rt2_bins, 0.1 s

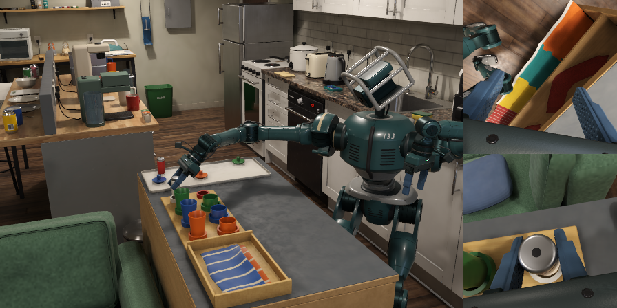R 542 -654 79, 54 -45 -71, -64 -77 1, 33. L 388 204 164, 6 -10 -99, 93 -34 9, 80. Base. Camera 1986 420 811, -82 -46 -32, -48 88 -2

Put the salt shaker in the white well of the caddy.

0 129 128 127 128 128 128 191 128 128 128 128 128 128 69 128 128 128
